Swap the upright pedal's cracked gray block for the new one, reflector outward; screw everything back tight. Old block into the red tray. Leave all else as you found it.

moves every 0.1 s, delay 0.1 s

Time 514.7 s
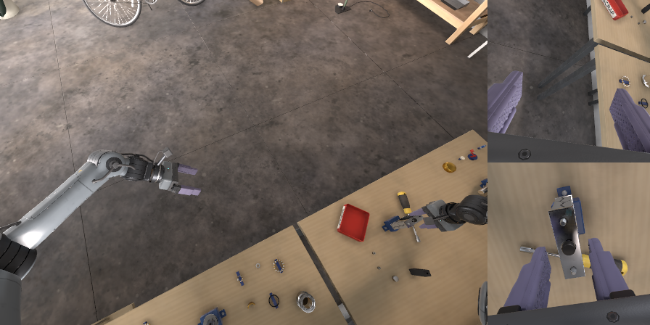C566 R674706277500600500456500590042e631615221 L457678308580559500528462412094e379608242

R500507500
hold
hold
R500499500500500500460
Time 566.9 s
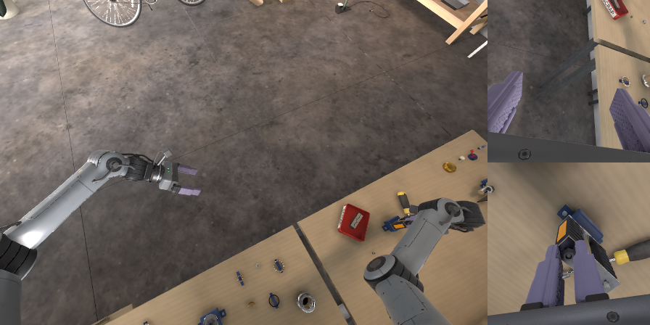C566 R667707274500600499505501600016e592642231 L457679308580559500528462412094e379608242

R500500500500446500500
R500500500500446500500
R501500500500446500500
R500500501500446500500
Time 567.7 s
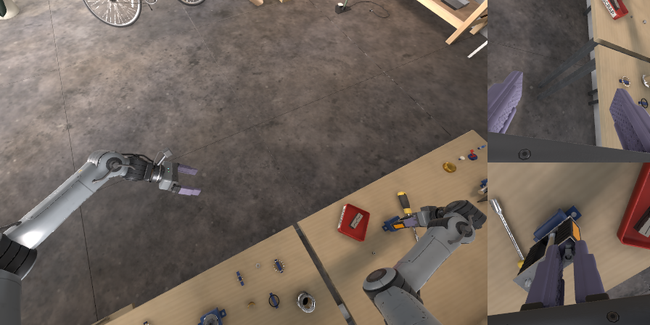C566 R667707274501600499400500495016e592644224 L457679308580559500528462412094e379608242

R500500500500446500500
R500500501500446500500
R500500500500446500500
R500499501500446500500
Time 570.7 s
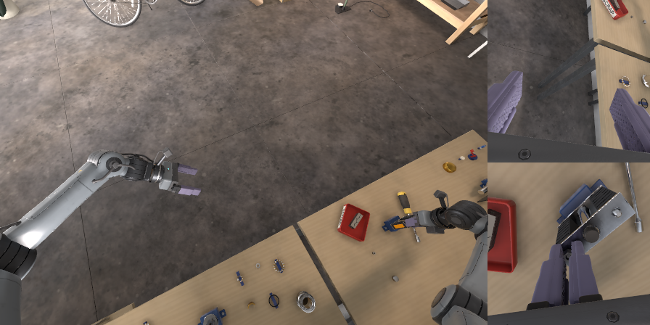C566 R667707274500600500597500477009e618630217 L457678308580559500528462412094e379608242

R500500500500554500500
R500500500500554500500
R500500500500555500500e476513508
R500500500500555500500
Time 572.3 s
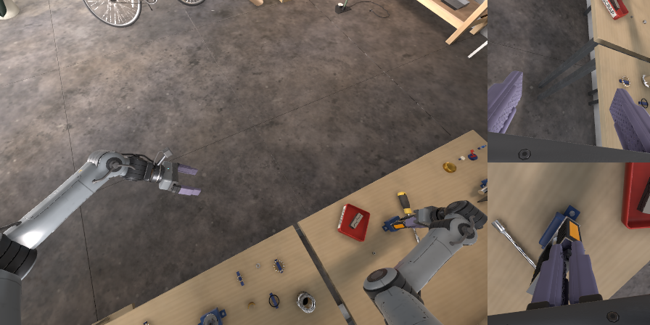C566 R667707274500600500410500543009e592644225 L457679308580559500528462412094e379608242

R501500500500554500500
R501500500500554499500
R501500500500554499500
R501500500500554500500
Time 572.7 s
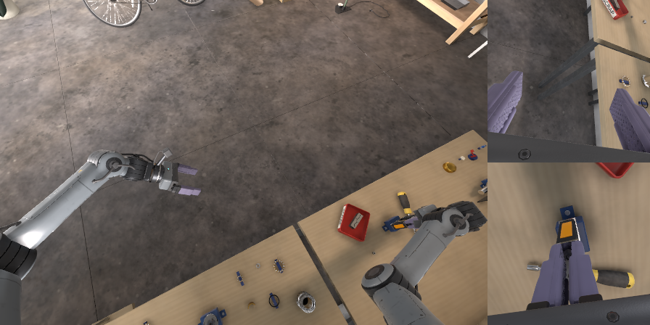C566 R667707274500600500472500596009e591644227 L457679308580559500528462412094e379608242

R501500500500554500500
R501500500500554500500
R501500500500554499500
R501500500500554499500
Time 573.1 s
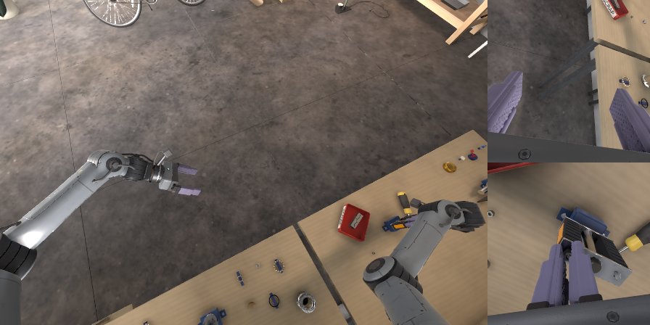C566 R667707274500600500552500585009e593642232 L457679308580559500528462412094e379608242

R501500500501554500500
R501500499501554500500
R501500499500554500500
R500500499500554500500
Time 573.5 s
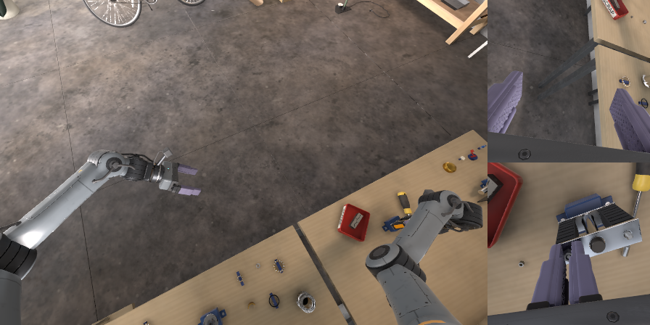C566 R667707274500600500598500518009e594638240 L457678308580559500528462412094e379608242

R500500499500554500500
R500500499500554500500
R500500499500554500500
R500500499500554500500e501488516
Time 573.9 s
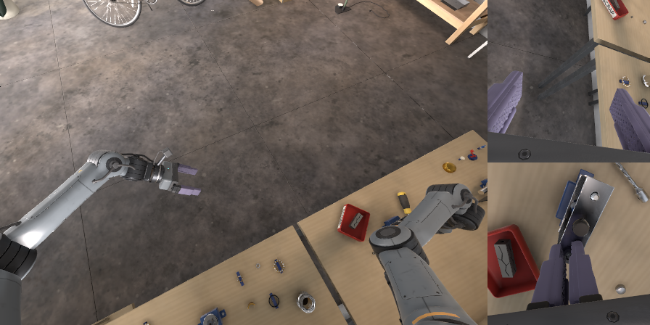C566 R667708274500600500579500439009e595632251 L457679308580559500528462412094e379608241

R500500499500554500500
R500500499500554500500
R500500500500550500510
R499500500500530500507
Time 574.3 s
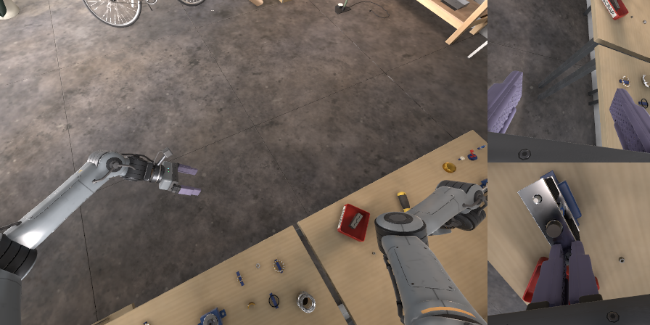C566 R668708274500600500507500400009e595626258 L457679308580559500528462412094e379608242

R499500500500510500500
hold
hold
hold
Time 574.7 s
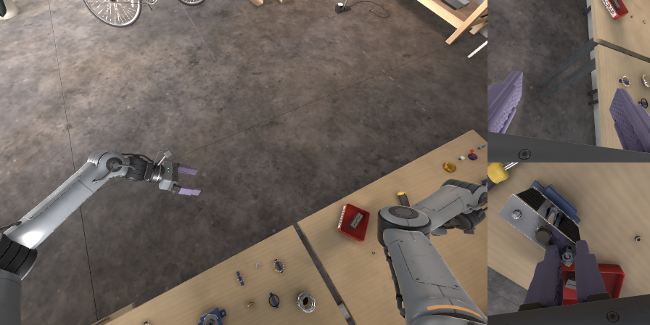C566 R667708274500600500480500402016e595624260 L457679308580559500528462412094e379608242

hold
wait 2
R501500500500477500500
R501500500500455500500
R500500499499448500500
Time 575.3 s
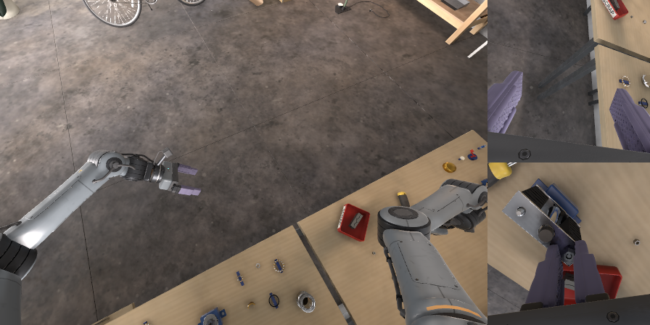C566 R667708274501600500494500400016e595625260 L457679308580559500528462412094e379608242

R500500500500447500500
R500500500500447501500
R500500499500447500500e499514481
R500500500500448500500
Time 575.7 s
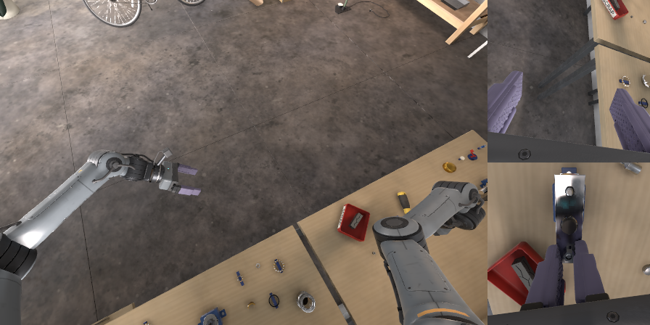C566 R667708274500600500569500427016e596629254 L457679308580559500528462412094e379608242

R499501500500448500500
R501500500501447500500e498515476
R500500500501447501500
R499501499500448500500
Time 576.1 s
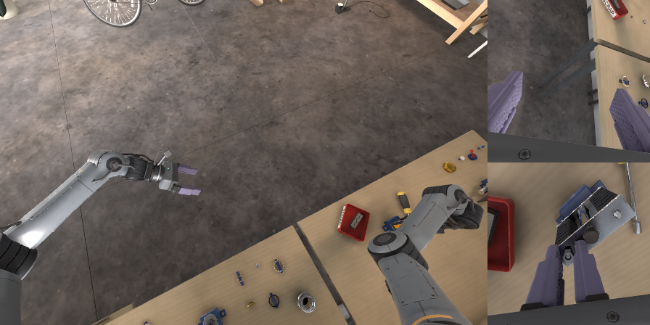C566 R668707274501600500600499500016e595636244 L457679308580559500528462412094e379608242

R500500500500448500500
R500500500500448500500
R501500500501448500500
R500500500501448500500
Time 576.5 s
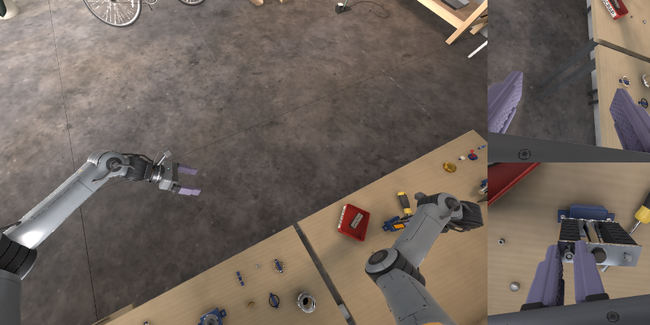C566 R667707274500600499569500573016e593641235 L457679308580559500528462412094e379608242

R500500500500448500500
R500500500500448500500
R501500500500447500500
R500500501500447500500
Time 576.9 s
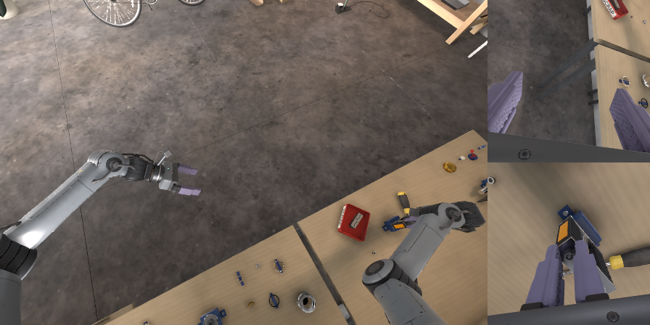C566 R667707274500600500494500600016e591643229 L457678308580559500528462412094e379608242

R500500500501448500500
R500500500501448500500
R500500500500448500500
R500500501500448500500
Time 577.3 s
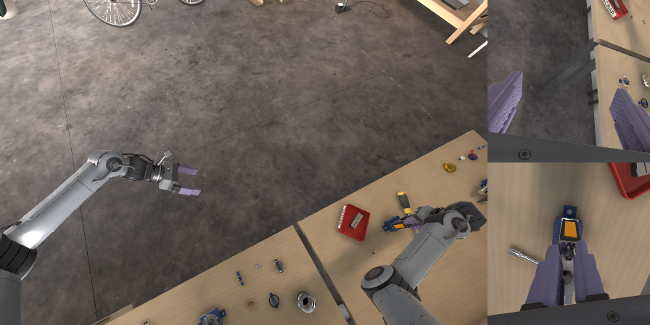C566 R667708274500600500423500564016e591644226 L457679308580559500528462412094e379608242

R501500500500448500500
R500500500500447500500
R500500500500447500500
R500500500500448500500
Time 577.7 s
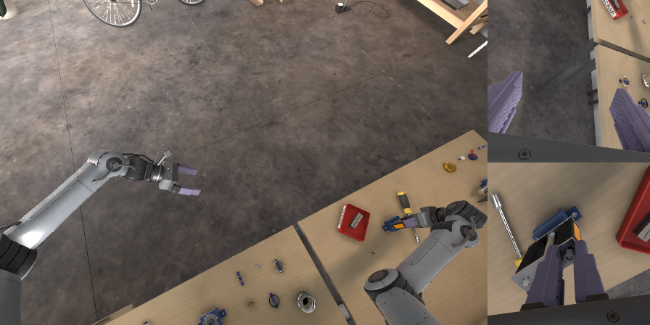C566 R667708274500600500401500488016e593644224 L457679308580559500528462412094e379608242

R500500500500448500500
R500500501500448500500
R500500501500448501500
R500500500500447501500
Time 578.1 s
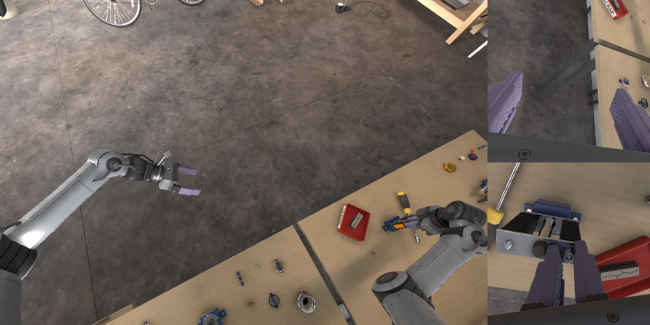C566 R667708274501600500440500420016e597643223 L457679308580559500528462412094e379608242

R500500500500447500500
R500500500500448500500
R500500500500448500500
R500499500501448500500e519489495
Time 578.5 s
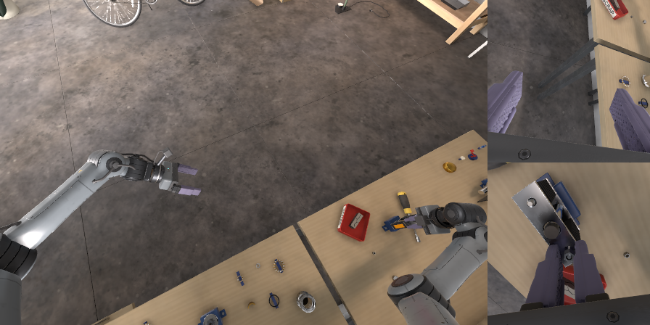C566 R667708274500600499518499402016e605639222 L457679308580559500528462412094e379608242

R500500500500452501500
R499500500500470501500
hold
hold
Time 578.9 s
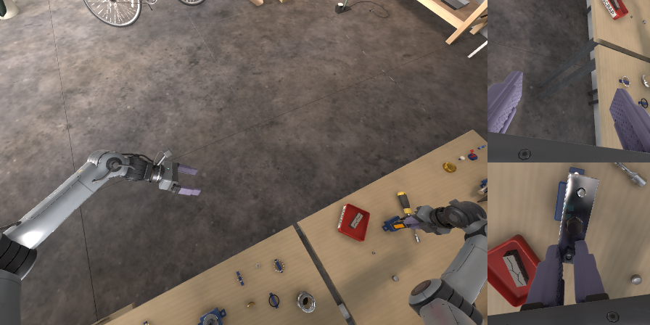C566 R667707274500600500575500433016e613634219 L457679308580559500528462412094e379608242

R500500500500501500484
R501500500
R500500500500500500500
R500500500
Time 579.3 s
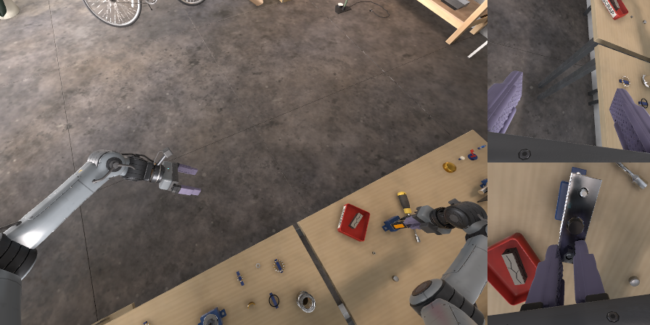C566 R667708274500600500575500434016e613634219 L457679308580559500528462412094e379608242

hold
hold
hold
hold
R500501501500521500500
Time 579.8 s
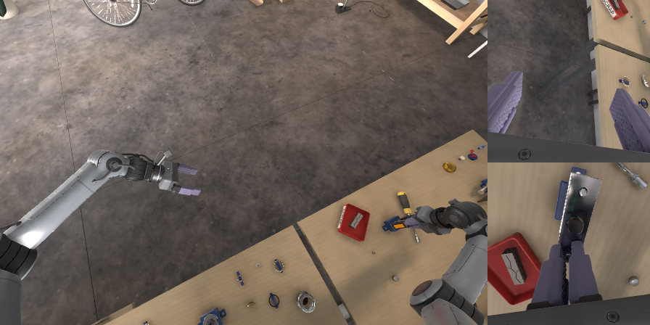C566 R667708274500600500575500434009e613634219 L457679308580559500528462412094e379608242

R500501501500543500500e481512506
R500502501500551500500
R500503500500551500500
R500503500501551500500
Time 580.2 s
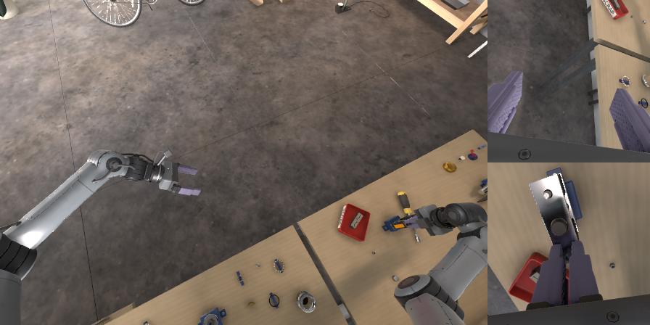C566 R667708274500600500524500403010e607638221 L457679308580559500528462412094e379608242

R500502500500552500500
R499502500500552500500
R499502500500551500500
R500502501500551500500
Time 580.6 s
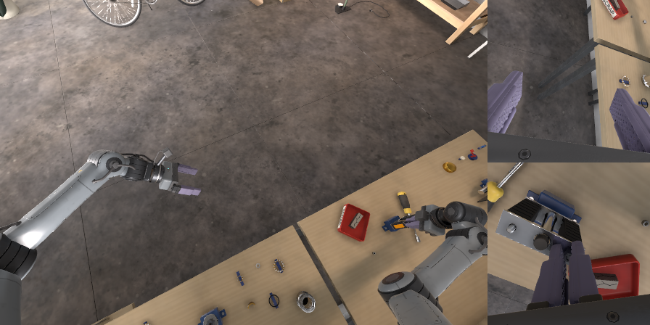C566 R668708274500600500449500414009e599641223 L457679308580559500528462412094e379608242

R500502501500551500500
R500502501501551500500
R500502501501551500500
R500502501500551500500
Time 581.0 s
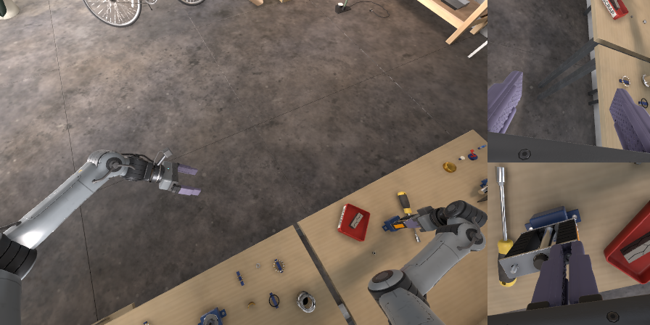C566 R667708274500600500403500474009e594643224 L457679308580559500528462412094e379608242

R500502501500551500500
R500502501500552500500
R501502501500552499500
R501502501501551499500
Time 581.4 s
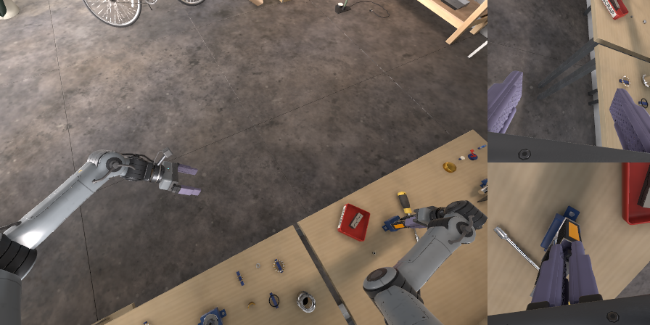C566 R667708274500600499413500549009e592644225 L457679308580559500528462412094e379608242

R501502501501551499500
R501502500500551500500
R501502500500551500500
R501502500500551499500
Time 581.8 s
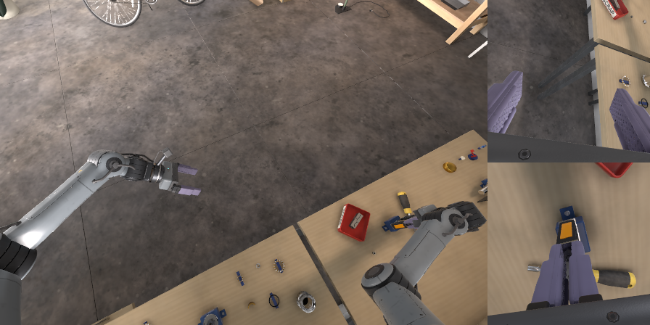C566 R667708274500600500472500596009e591644227 L457678308580559500528462412094e379608242

R501502500500551499500
R501502500500552500500e503493516
R500502500500548500500
R499502500500530500500
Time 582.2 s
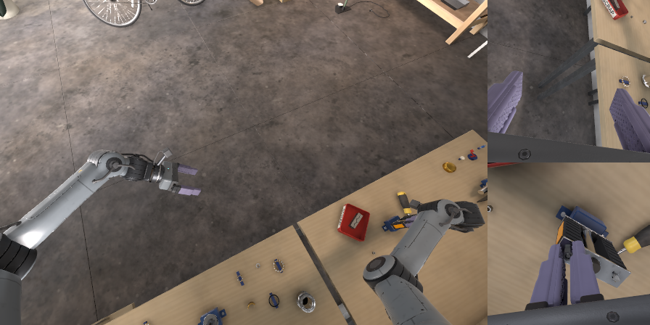C566 R668708274500600499547500588011e592642232 L457679308580559500528462412094e379608242

R499502501501511500500
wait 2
R499502501500500500510
R499502501500500500506
hold
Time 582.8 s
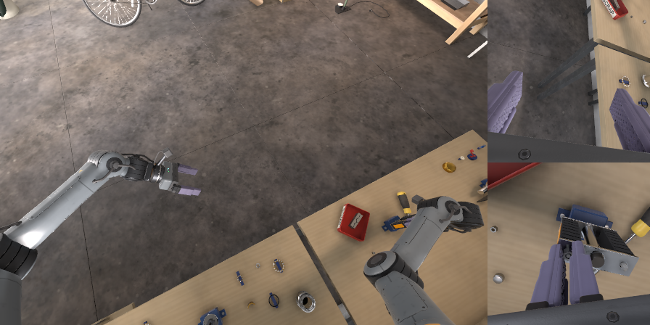C566 R668708274500600500562500579010e593641234 L457679308580559500528462412094e379608242

hold
hold
hold
hold
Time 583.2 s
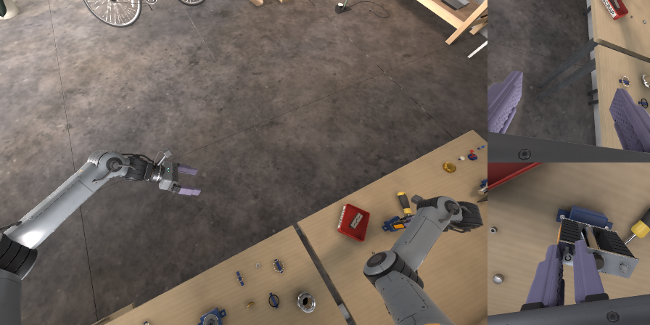C566 R668709274500600500562500579016e593641234 L457679308580559500528462412094e379608242

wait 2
R500491499500496500504
R499483499500489500500
R497485495500474500500
R493493491500458500500
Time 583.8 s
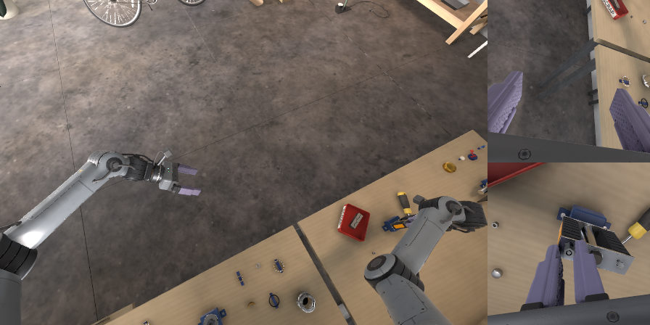C566 R667705274500600500555500583020e593642232 L457679308580559500528462412094e379608242

R487502484500452500500
R482508479500451500500
R479514475500451500500
R478520473500452500500
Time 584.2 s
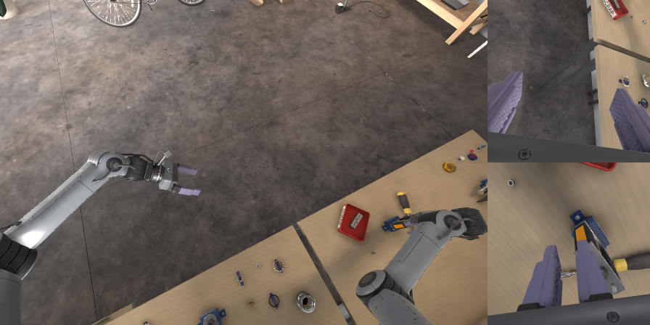C566 R662704267500600500489500599020e586647221 L457679308580559500528462412094e379608242

R479525473500452500500
R480528475500451500500
R482530478500451500500
R483532480500451500500
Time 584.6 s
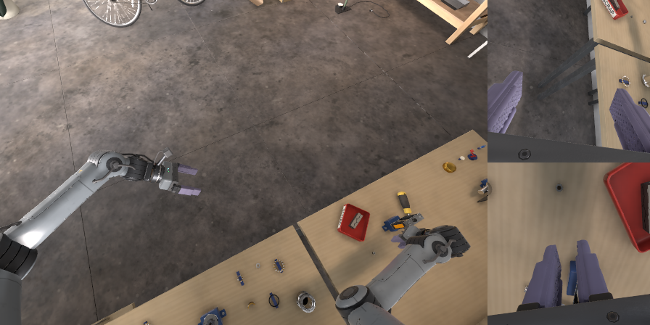C566 R653715256500600500424500565020e573650213 L457679308580559500528462412094e379608242

R486531483500451500500
R489528487500451500500
R493523491500451500500
R495518494500455500500e508500487
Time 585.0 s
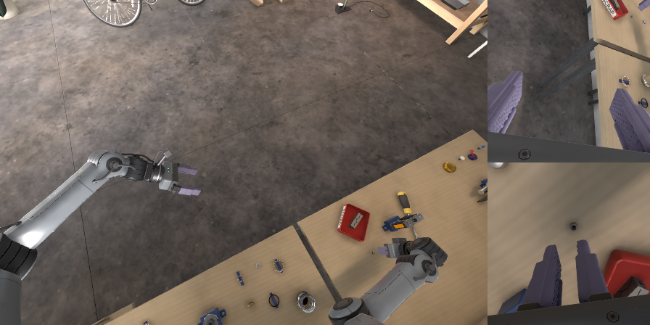C566 R646728248500600500400500494020e569651206 L457679308580559500528462412094e379608242

R498510497500473500500
R499503499500491500500
R500500500
hold
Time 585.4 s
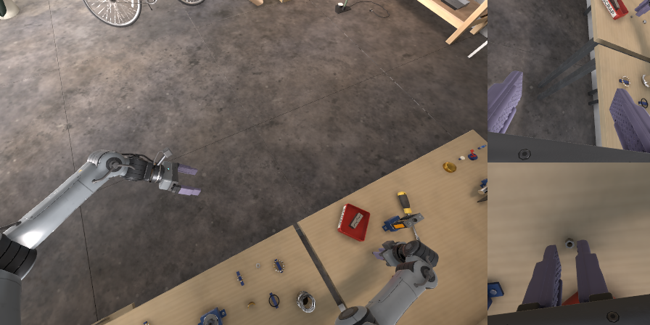C566 R645733246500600500412500452020e572650202 L457678308580559500528462412094e379608242

R500502500
R500509501
R499516501500501500500
R499517501
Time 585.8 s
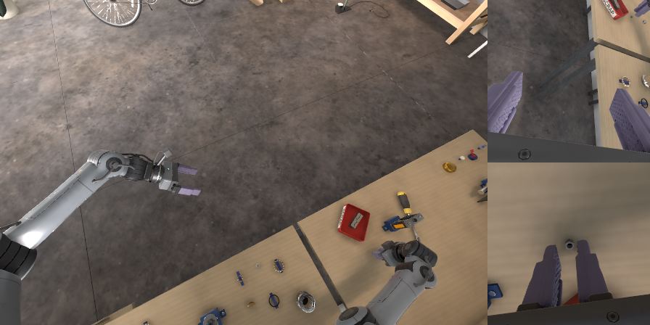C566 R645735246500600500412500452020e573650202 L457678308580559500528462412094e379608242

R499515500
R500508500
R500502500
hold
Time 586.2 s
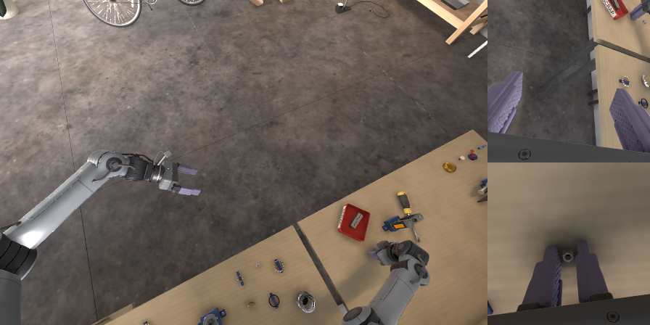C566 R644741246500600500412500453020e575650202 L457678308580559500528462412094e379608242

R500500500500500500480
hold
hold
hold
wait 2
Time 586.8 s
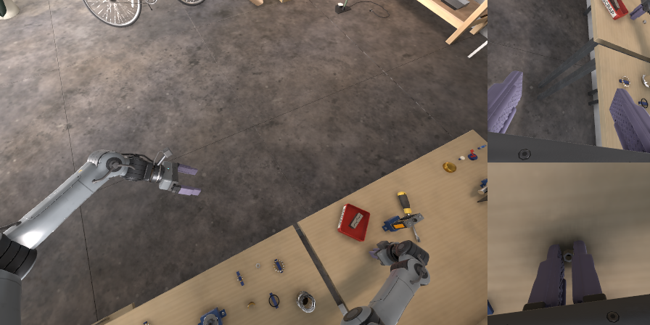C566 R645741246500600500412500453010e575650202 L457678308580559500528462412094e379608242

hold
hold
R501481501500489500500
R502461503500477500500
R508450507500464500500
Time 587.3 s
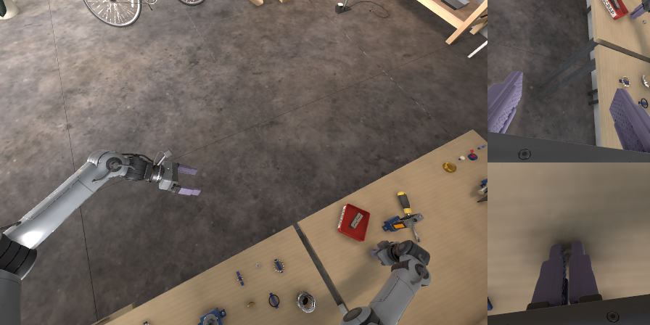C566 R645735247501600500418500443009e574650201 L457678308580559500528462412094e379608242

R514446513500453501500
R524448521500448501500
R531454528500447500500
R537463534500447500500
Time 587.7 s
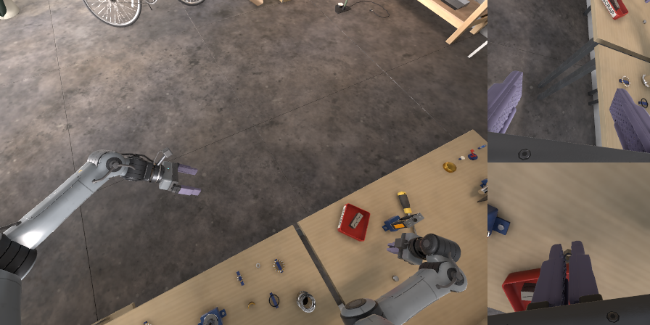C566 R651715252500600500465500406009e578650209 L457678308580559500528462412094e379608242

R541472537499447500500e553479532
R543479539500448500500e561471520
R541486539501448500500e566462512
R535493534501448500500e561458508
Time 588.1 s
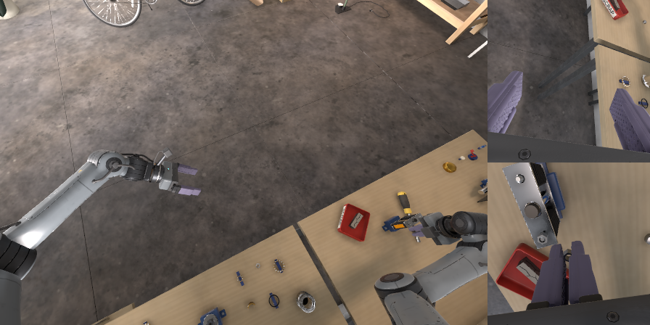C566 R668702269500600500545500410009e601640223 L457678308580559500528462412094e379608241

R527500526501450500500e548460508
R517508516501459500500
R508513507501471500500e519479505
R502510502501485499500e509490502
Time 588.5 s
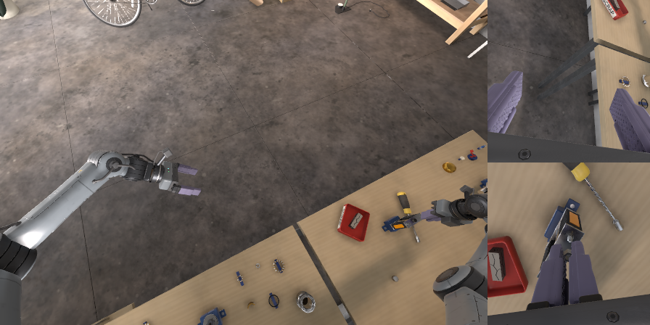C566 R681702280500600500593500463009e623623227 L457679308581559500528462412094e379608242

R501503501e503497500
R500501500500500500500
R500500500
hold
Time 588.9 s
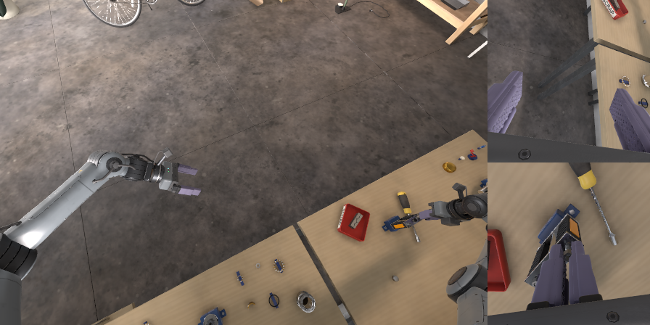C566 R681704281500600500597500476009e626620228 L457679308580559500528462412094e379608242

hold
R500502501
R500505501
R500506500
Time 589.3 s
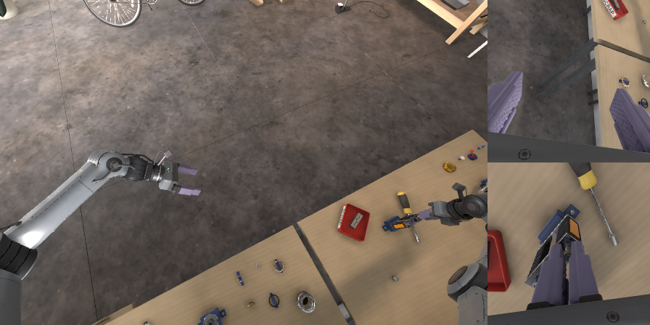C566 R681705281500600500597500476009e626620228 L457679308580559500528462412094e379608242

R500505500e503496501
R500504500e504495501
R500503500e503497501
hold
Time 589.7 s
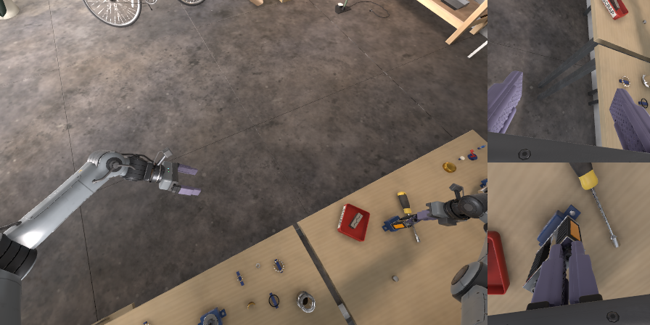C566 R681707281500600500597500476009e627619229 L457679308580559500528462412094e379608242

R500502500
hold
hold
R500502500500523500500
R500502500500546500500
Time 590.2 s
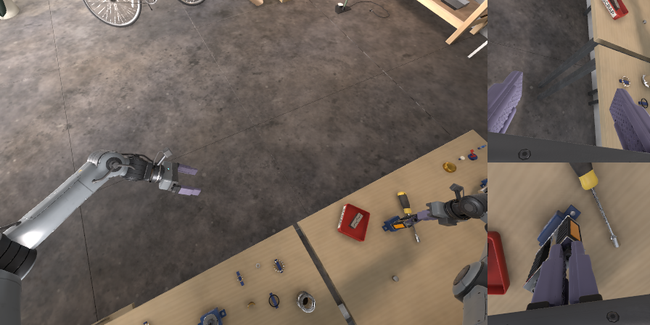C566 R681707281500600500596500471009e627618229 L457678308580559500528462412094e379608242

R500502500500553500500e487515498
R500502500500554500500
R500502500500554500500
R500502500500554500500
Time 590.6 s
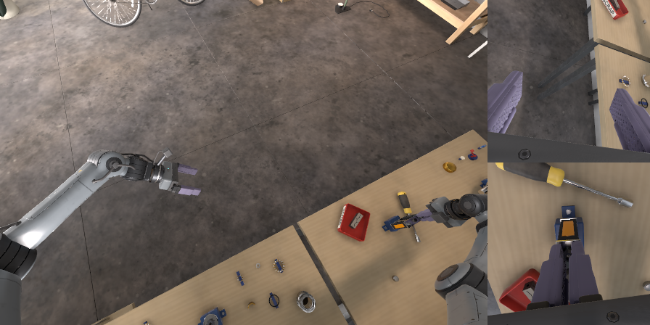C566 R681707281500600500546500411009e622624228 L457678308580559500528462412094e379608242

R500502500500554500500e481517501
R500502500500555500500
R500502500500555500500
R500502500500554500500
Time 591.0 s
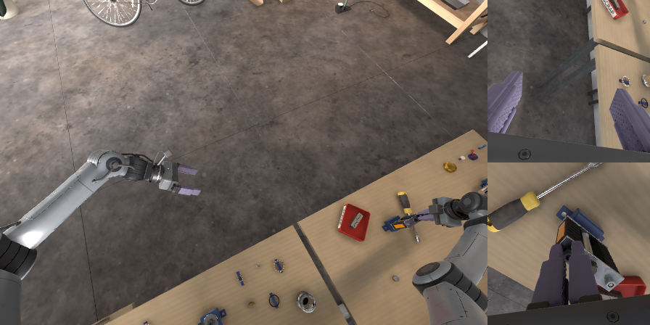C566 R681707281500600500466500406009e615630229 L457678308580559500528462412094e379608242

R500502500500554500500
R500502500500554500500
R500502500500554500500
R500502500500554500500
